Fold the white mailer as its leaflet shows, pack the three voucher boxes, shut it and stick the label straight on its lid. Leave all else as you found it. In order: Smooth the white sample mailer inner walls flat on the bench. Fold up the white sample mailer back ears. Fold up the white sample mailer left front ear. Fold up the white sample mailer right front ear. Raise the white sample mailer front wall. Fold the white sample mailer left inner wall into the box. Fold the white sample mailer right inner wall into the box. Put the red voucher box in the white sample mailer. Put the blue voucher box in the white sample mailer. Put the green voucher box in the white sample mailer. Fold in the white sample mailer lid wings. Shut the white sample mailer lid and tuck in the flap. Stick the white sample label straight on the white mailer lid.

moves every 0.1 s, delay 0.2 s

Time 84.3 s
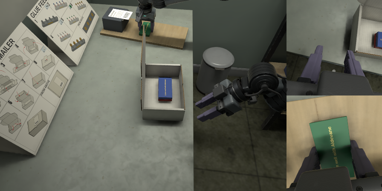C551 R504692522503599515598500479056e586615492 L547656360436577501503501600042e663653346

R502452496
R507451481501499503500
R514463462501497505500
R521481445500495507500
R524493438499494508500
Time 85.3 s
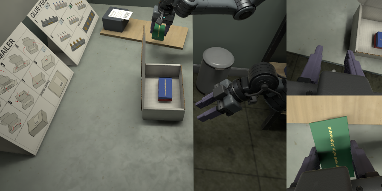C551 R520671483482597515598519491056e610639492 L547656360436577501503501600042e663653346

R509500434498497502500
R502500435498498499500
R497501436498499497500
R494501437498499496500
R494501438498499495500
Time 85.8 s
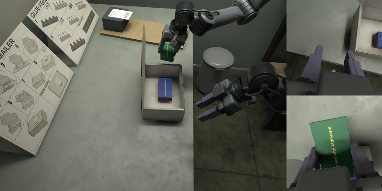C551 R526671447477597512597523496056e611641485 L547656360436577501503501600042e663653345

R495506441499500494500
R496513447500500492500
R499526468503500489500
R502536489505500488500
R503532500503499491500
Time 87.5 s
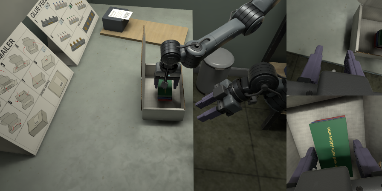C551 R524684415496599516600504497068e601629451 L547656360436577501503501600042e663653346

R500482528513472515500 L492491508482520502500
R500490533517466516500 L490489510477525502500
R500493536519463515500 L489488512475527502500
R500493535519462515500 L489488511475527502500
R500493534518462515500 L488487511476526503500
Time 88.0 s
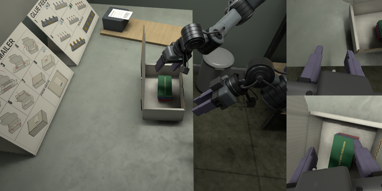C551 R523669426460588523587529541068e602635478 L544652363434575500531528591042e656652339

R502493533518462515500 L489487512477525503500
R502492531518462515500e534489565 L489488511479523502500
R501491530517463515500e535481563 L488487512481522502500
R499488527515464515500e531473558 L486485513483521502500
R497486523511466514494e524466552 L484483514484519502500
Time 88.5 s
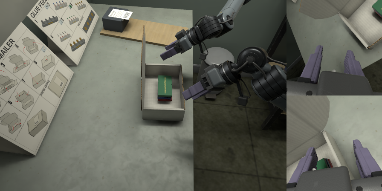C551 R523665445424564506525521594068e615632516 L537645369431572499564562545042e644650337

R494484519507471512500e515465541 L478477519487518502500
R491481514503475509488 L470469524490517501500
R488477512499477508500 L465463528496512501500
R485474511497477507491 L463460530502507501500
R485473509496477507500 L462460529505505500500
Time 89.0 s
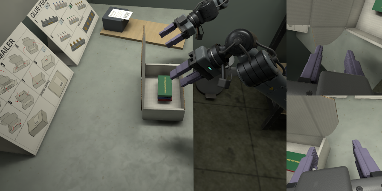C551 R522657456418546467463501593058e626615541 L526634379430571506571571500042e628647355

R486474509496479506500 L465462527505504500500
R492484506498487504500 L479477517503502500500
R498494501 L494493505
hold
hold
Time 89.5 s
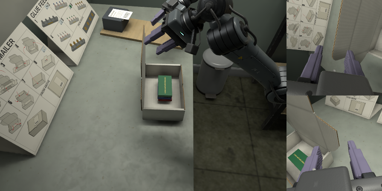C551 R514644461431534436432499573049e625605547 L507614393430570517570571497042e608633370

hold
hold
R500500500
hold
hold
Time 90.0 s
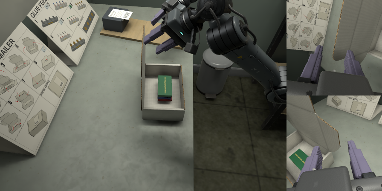C551 R515644461431534436431500573049e624605547 L507614393430570517570571497042e608633370

L491509502
L483518504
L480522504
L483521504500500500486
L496515502
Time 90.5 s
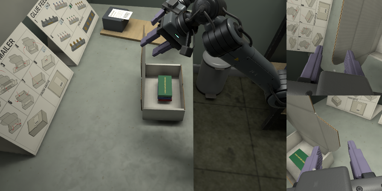C551 R515644461431534436431500573049e624605547 L504618394430570517570571497042e606633364

L508510500500500500473
L514508500
L514507499500500501466
L515509499500500503500
R500500500 L518515498500500505480
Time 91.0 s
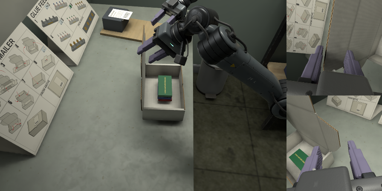C551 R515644461431534436431500573049e624605547 L503626394430570516570571497034e608635357

L518519499500500510500e520509440
L515512500501500516500e517497418
L511509500501501519500e511484419
L509508501501501519500e502474433
L507508499501501519500e497474452
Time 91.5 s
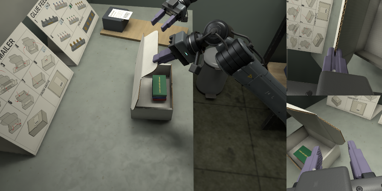C551 R515644461431534436431500573049e624604547 L512631394420557516558582498002e617639334

L505509498501501521500e504490477
L505510498501500525500e513507498
L506511498501499527500e515514509
L505511498501499530500
L504509499501500526500
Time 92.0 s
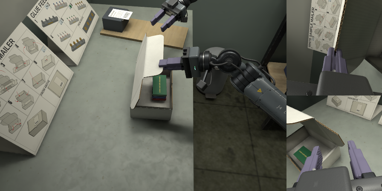C551 R515644461431534436431500573049e624604547 L516637394404522519522597499002e621632314

L503505500500500515500
hold
hold
hold
L500500500499500500528
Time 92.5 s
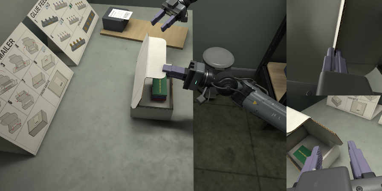C551 R515644461431534436431500573049e624604547 L518640394403488518487599500002e625637319

hold
hold
hold
hold
hold
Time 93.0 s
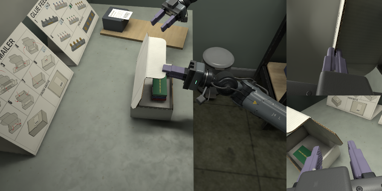C551 R515644461431534436431500573049e624604547 L518640394402488519488599500007e625637319

hold
hold
L505500499500500500508
L517497497
L526495494500500500508
L528494492502500498500
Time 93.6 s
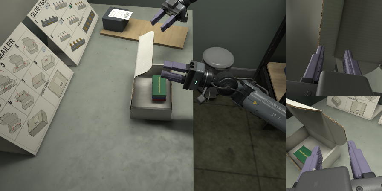C551 R515644461431534436431500573049e624604547 L518640394403488519488599500038e625637318

R497501499 L516497489507502493500
R491501498 L491503483518505483500
R487502496 L472507478527507476504
R486502495500501500500 L467508477528508474500
R488503497 L469509478527508473500
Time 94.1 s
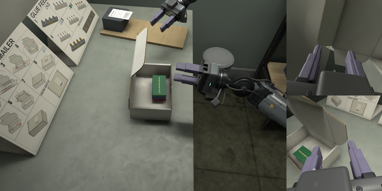C551 R513645461431534436431499573049e623605546 L527639388402498521501599514046e632634309

R489503497 L470509479528508472500e488470476
R488502498500501500500 L469508478528508472500e485474484
R488502497 L469508477529508471500e482479493
R488503497500501500500 L469508477530508470500
R487503497 L469506478530508471500
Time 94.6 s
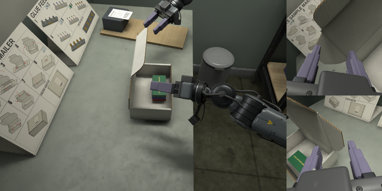C551 R506646459431534437432500574049e618609542 L509644376414527543549565558050e626620295

R488502497 L472504479528508473500
R493501498 L484502488517505483500
L496500497505502494500
hold
hold
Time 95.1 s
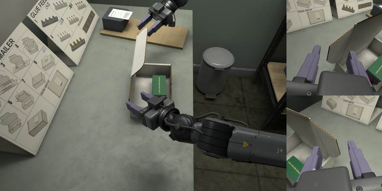C551 R500647457430534437433500574049e614611538 L495646365437534569574502567050e613613300

hold
hold
R493504492 L494504507
R486507485 L489508513
R483508482 L486508515
